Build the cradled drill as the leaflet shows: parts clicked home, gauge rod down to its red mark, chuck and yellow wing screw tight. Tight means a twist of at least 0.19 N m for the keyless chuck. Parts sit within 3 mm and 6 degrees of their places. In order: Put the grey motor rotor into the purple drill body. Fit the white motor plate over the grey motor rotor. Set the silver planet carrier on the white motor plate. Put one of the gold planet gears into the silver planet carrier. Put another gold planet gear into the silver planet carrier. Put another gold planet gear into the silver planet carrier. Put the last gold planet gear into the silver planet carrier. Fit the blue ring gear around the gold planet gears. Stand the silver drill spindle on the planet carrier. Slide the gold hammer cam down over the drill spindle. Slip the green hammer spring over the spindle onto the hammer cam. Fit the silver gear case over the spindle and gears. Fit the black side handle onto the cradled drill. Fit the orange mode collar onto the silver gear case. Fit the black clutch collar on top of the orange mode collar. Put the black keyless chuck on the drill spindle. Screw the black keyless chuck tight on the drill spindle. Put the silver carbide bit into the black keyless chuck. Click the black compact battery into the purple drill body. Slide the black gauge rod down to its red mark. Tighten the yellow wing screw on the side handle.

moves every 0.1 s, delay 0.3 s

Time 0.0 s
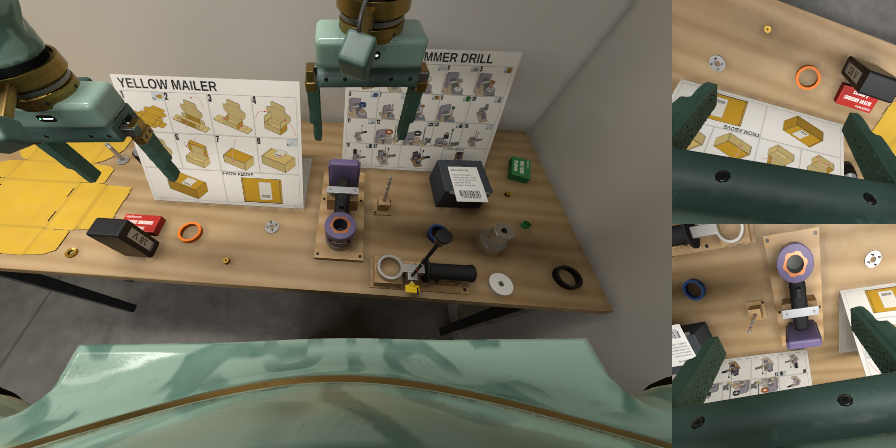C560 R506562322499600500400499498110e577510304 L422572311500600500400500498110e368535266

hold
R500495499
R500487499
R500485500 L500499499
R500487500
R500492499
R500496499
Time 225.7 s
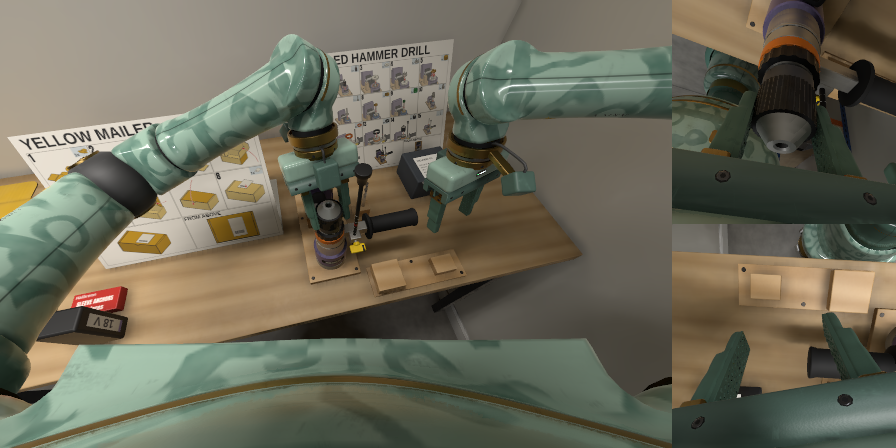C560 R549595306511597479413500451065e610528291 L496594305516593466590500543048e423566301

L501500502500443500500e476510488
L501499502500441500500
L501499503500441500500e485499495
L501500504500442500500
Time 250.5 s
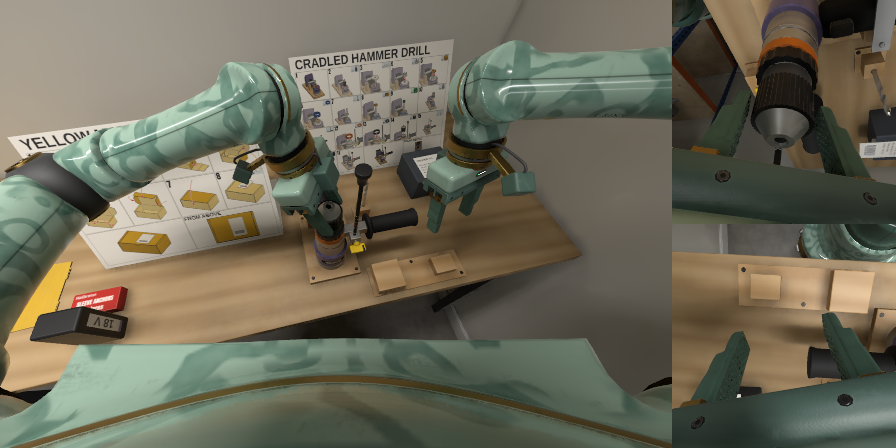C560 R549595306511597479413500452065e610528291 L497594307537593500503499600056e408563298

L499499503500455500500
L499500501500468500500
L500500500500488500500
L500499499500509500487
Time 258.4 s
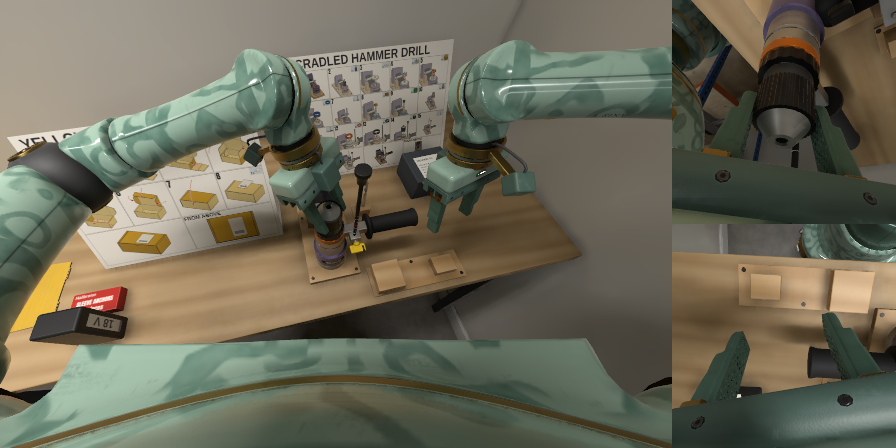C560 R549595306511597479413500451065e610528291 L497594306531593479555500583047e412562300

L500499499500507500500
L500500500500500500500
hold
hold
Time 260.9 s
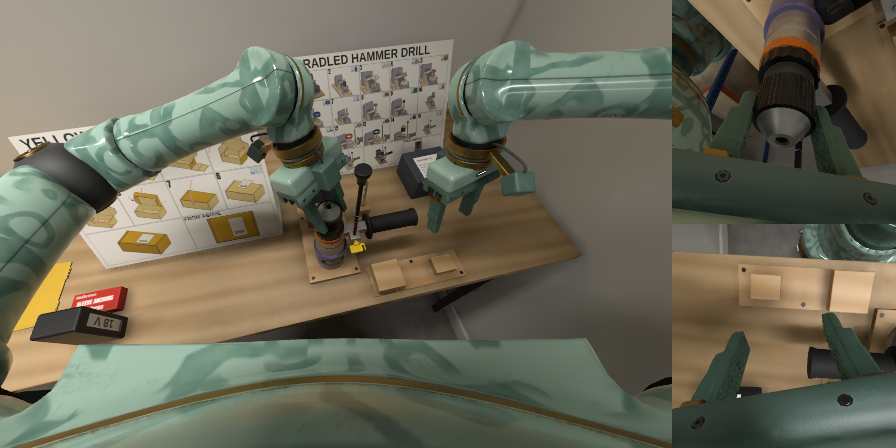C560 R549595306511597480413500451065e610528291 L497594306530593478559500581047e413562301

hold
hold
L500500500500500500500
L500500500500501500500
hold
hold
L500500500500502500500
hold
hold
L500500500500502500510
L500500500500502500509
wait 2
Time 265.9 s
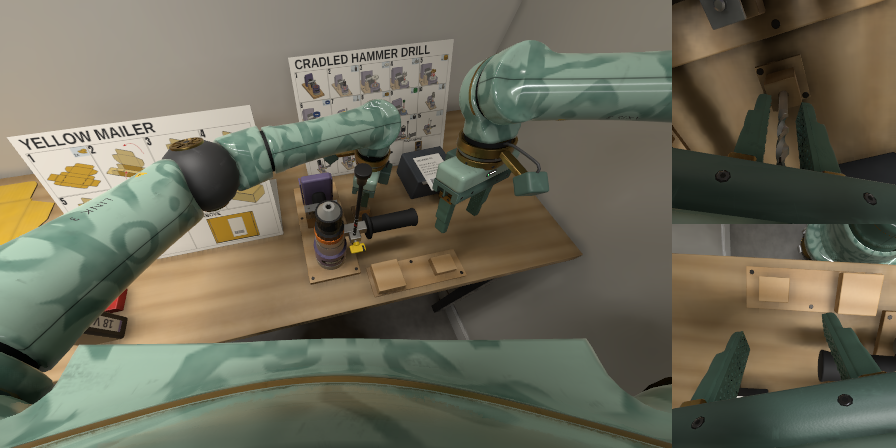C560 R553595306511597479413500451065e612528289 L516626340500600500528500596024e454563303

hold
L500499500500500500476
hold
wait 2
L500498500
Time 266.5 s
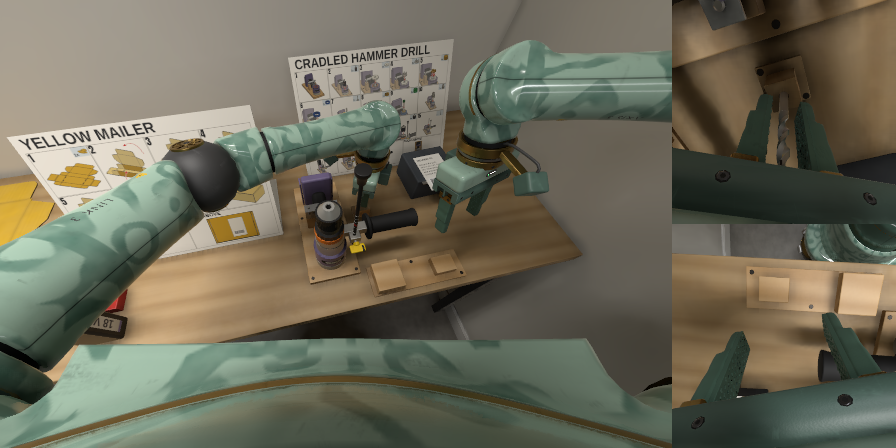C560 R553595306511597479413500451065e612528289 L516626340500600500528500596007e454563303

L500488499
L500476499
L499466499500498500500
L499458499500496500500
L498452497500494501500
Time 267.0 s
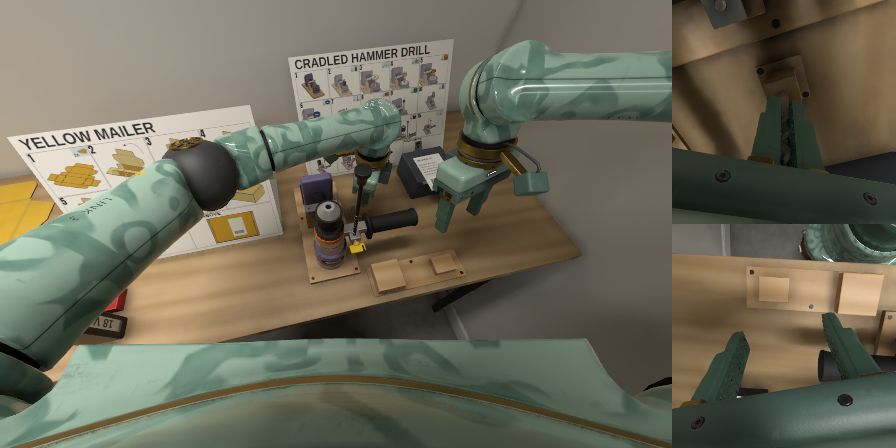C560 R553595306511597479413500451065e612528289 L516622340500600500528500596007e453560304

L496449494499492501500
L494449491499490500500
L492449488499490500500
L490450483499491500500
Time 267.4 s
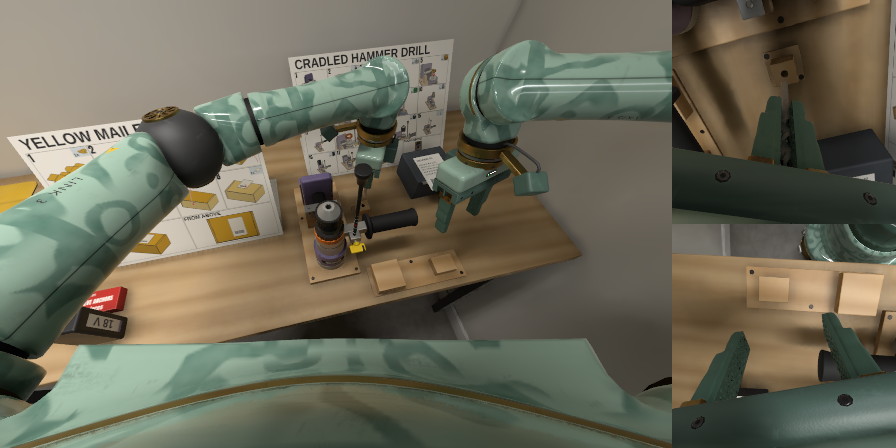C560 R553595306511597479413500452065e612528289 L515604339500600501522499598007e450549307

L487452479499491501500
L485455476499490501500
L483457473499490500500
L481461469499490500500
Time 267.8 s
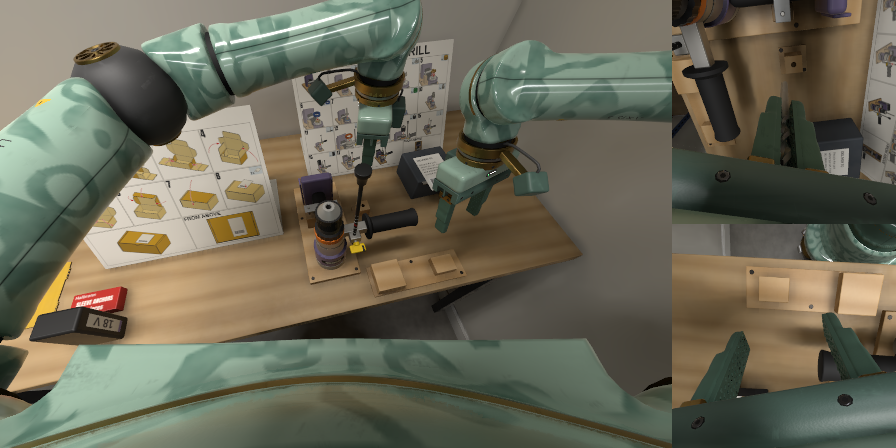C560 R553595306511597479413500452065e612528289 L513584334501600501509499600007e445537309

L479466466499490501500
L477476464499491501500
L477489464499492501500
L483508472499492500500e482499497
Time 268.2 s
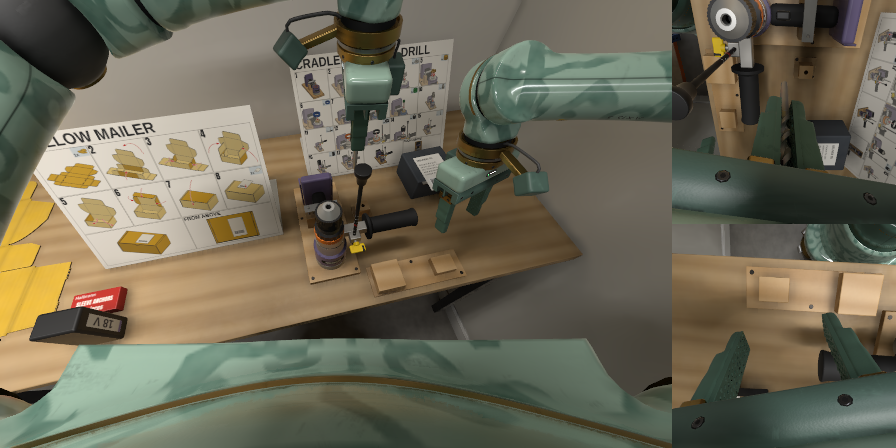C560 R553595306511597479413500452065e612528289 L505564321500600501493499600007e433517306

L489523482499493500500e487514502
L495525491499495500500
L498518497499497500500
L500509499
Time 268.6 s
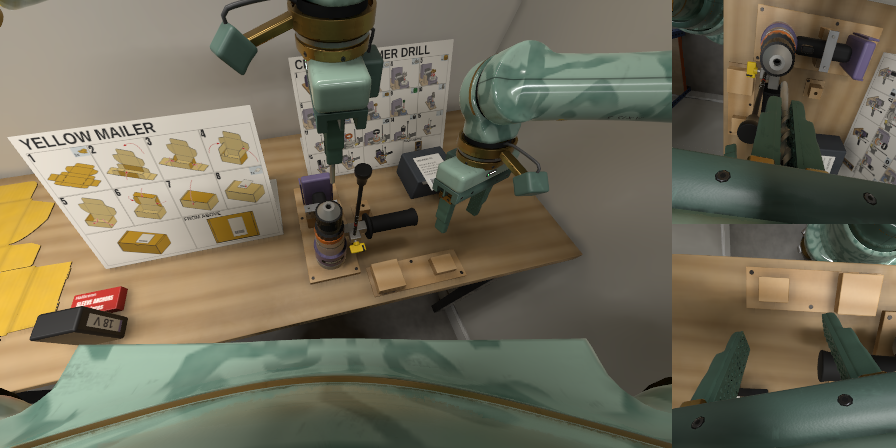C560 R553595306511597479413500452065e613528289 L497563308500600501481499598007e424515305

hold
L500500499
hold
hold
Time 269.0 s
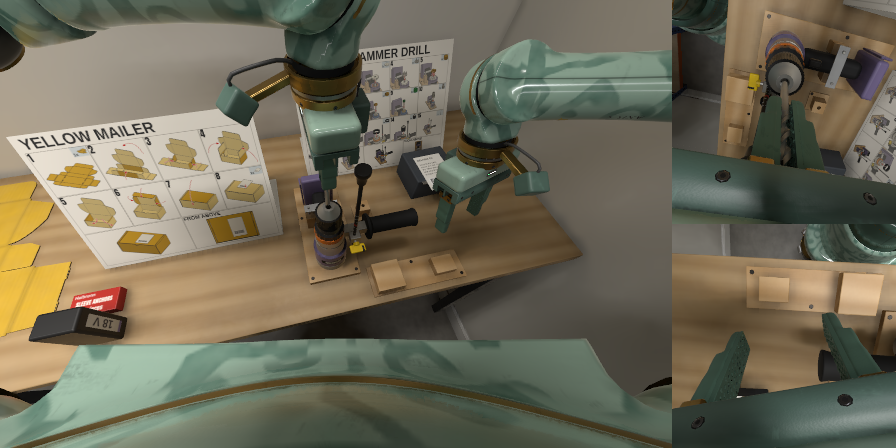C560 R553595306511597479413500452065e612528289 L496569307500600500477500597007e424518305

L500501500
L501503501501500500500
L501505501
L501505500
L500505500
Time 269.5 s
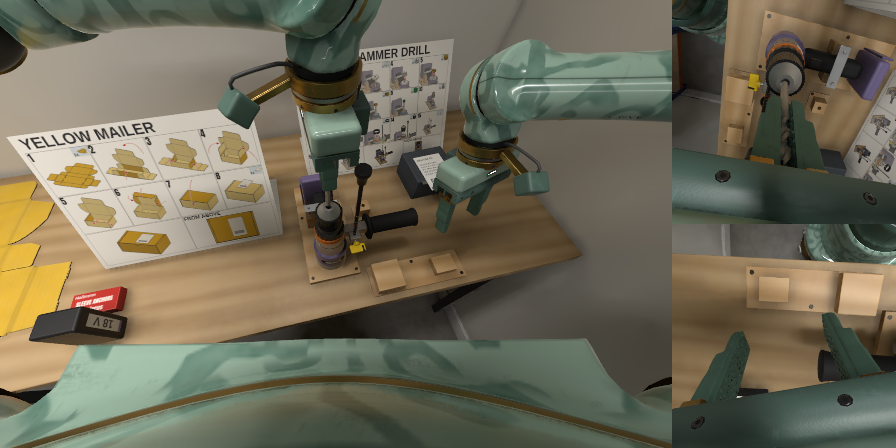C560 R553595306511597479413500451065e612528289 L496570307500600500477500597007e424519306

L500504499
L500503499
hold
hold
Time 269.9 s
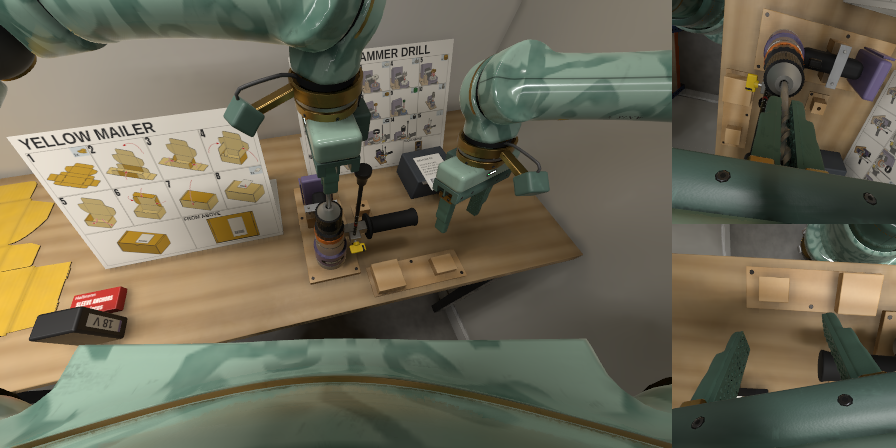C560 R553595306511597480413500451065e612528289 L496573307500600500477500597007e424520306

hold
L500507500
L500514500
L500514500
L500510500
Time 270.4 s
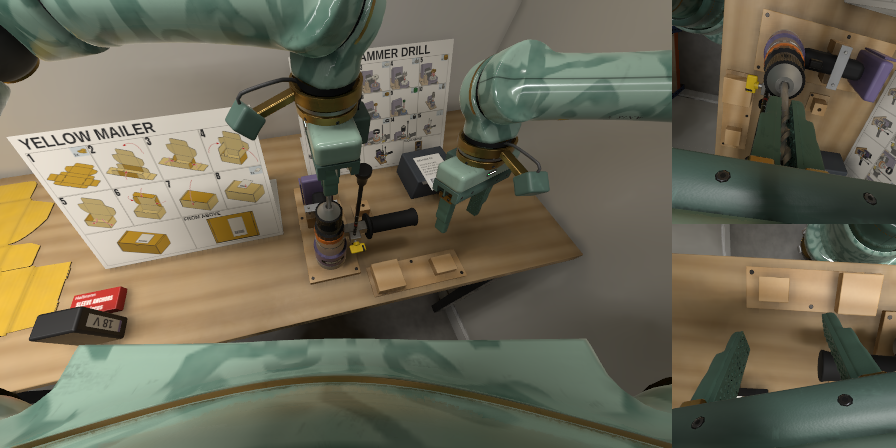C560 R553595306511597479413500451065e612528289 L496573307500600500477500597007e424521306

L500510500
L500510500
L500509500
hold
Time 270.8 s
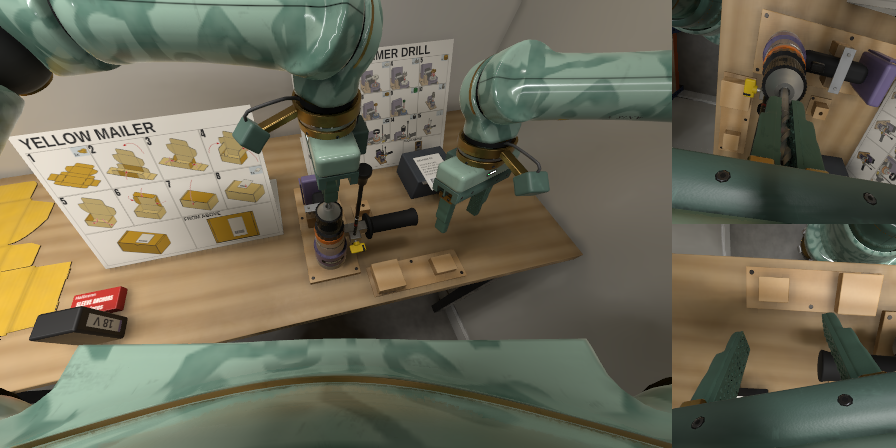C560 R553595306511597480413500451065e612528289 L496578307500600501477499597007e424524307

hold
L500506500
L500503500
L500501500
L500499500
L500498500
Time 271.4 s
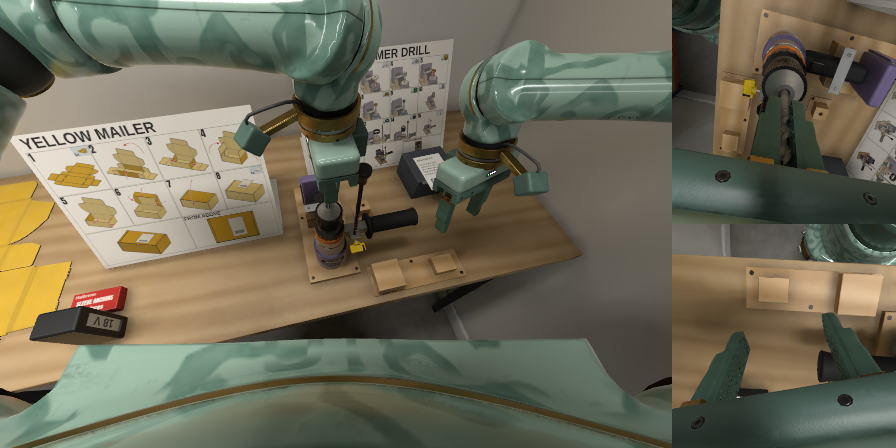C560 R553595306511597479413500451065e612528289 L496578307500600501477499597007e424524307

hold
hold
L500498500500500500515
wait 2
L500500499
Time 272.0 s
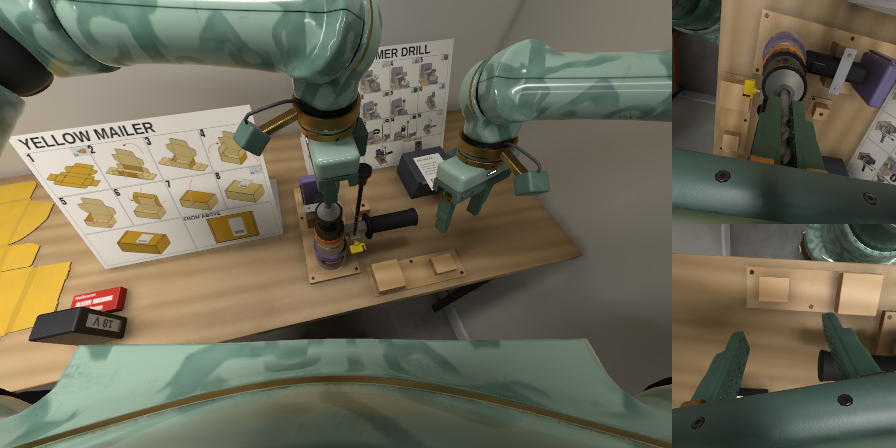C560 R553595306511597479413500451065e612528289 L496578307500600500477500597021e424524307

hold
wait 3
L500488499
L500475500
L500466500e499478495
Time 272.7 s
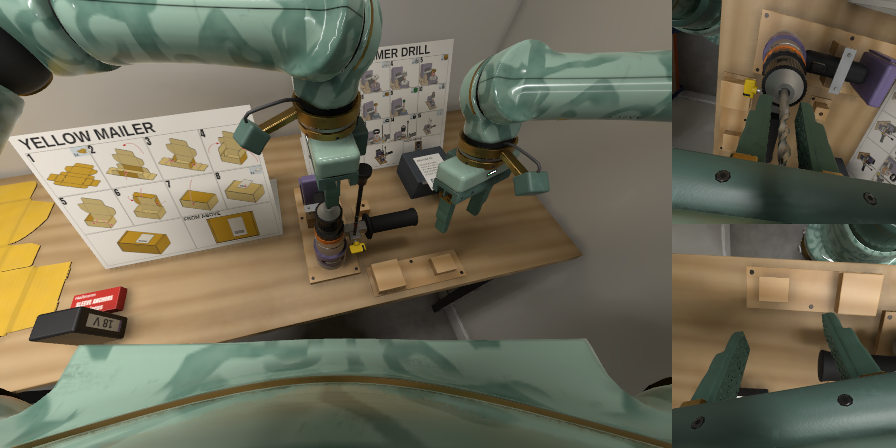C560 R553595306511597479413500452065e612528289 L496578307500600500477500597022e424524307

L500464499e502476494
L500469499e500479494
L498479501e499488496
L490493505
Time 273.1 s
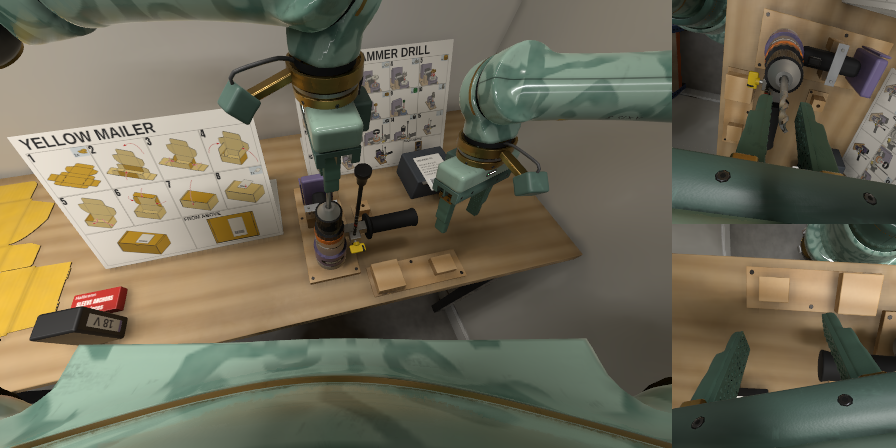C560 R553596306511597480413500451065e612528289 L496565307500600500477500597022e424515305

L480505510500500500540
L468514514500500500540
L459520516500500500540
L454522514500500500529
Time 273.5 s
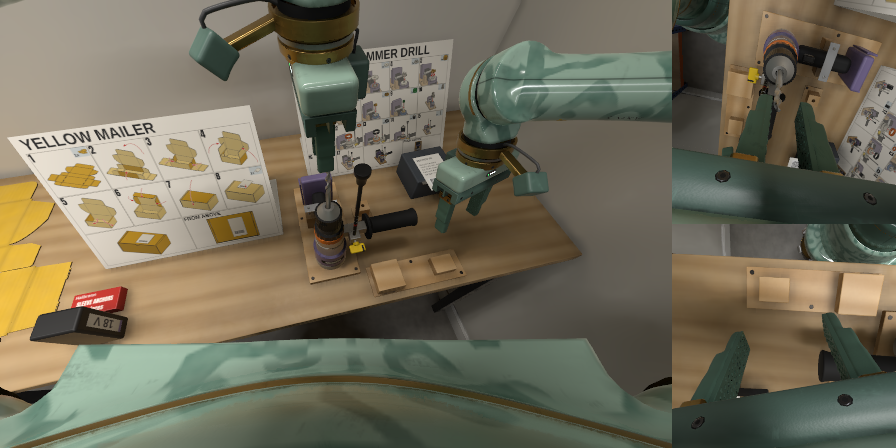C560 R552595306511597480413500452065e612528289 L492561310500600500477500597030e420513303

L452522510
L451522506
L451522503e458524478
L451521499e459524474
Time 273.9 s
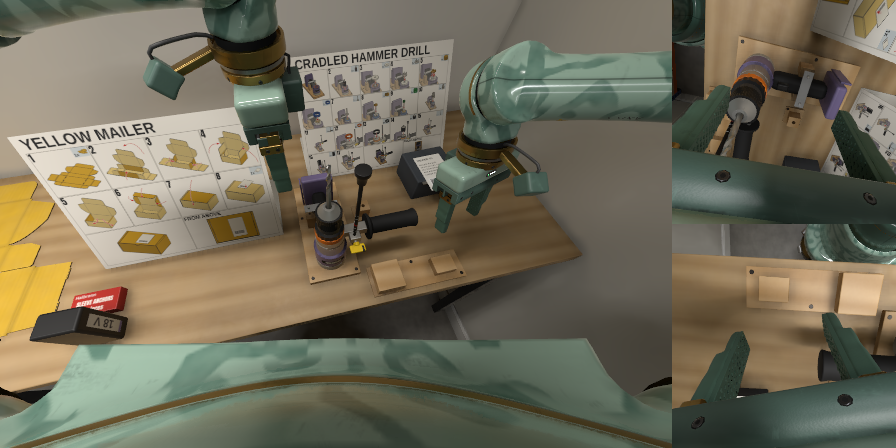C560 R553595306511597479413500452065e612528289 L473570315500600500477500597090e402523299

L451520496
L452520492
L454518489500499500500
L460515488500494500500
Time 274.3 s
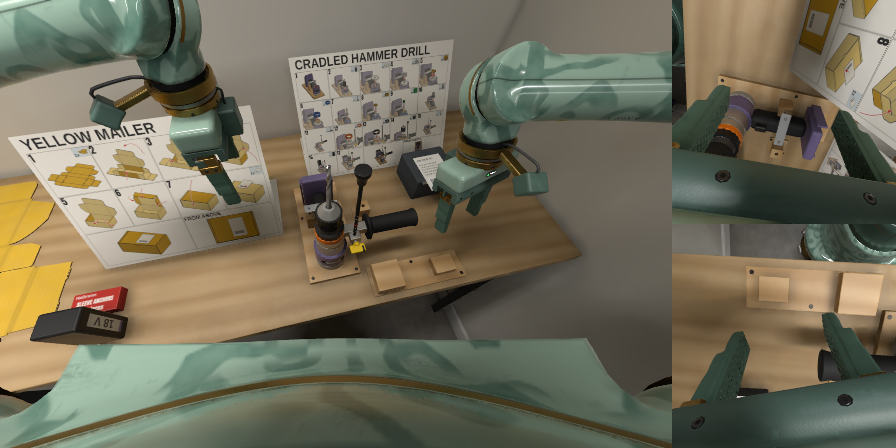C560 R553596306511597479413500452065e613528289 L451580316500600500477500597090e385533288

L467512489500489501500
L472510489500485501500
L475509489500482500500
L475508488500481500500
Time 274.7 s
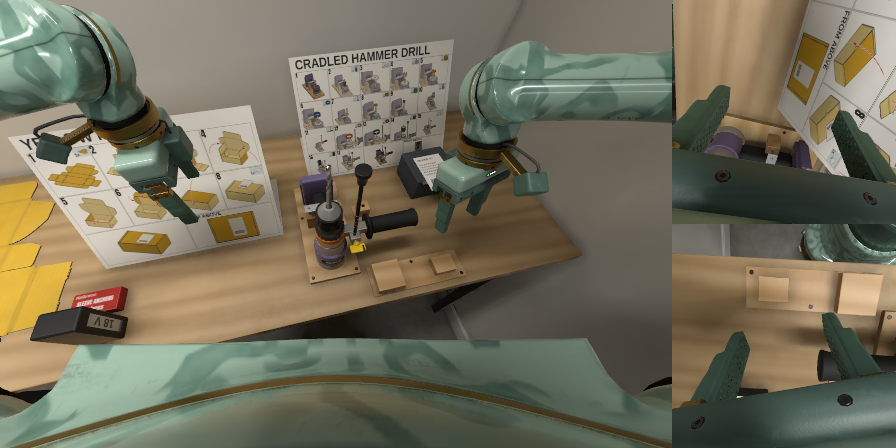C560 R553595306511597479413500452065e613528289 L435586312500600500471500596090e374537276

L476507487500481500500
L477507487499481501500
L478507487499481501500
L478507486500482500500
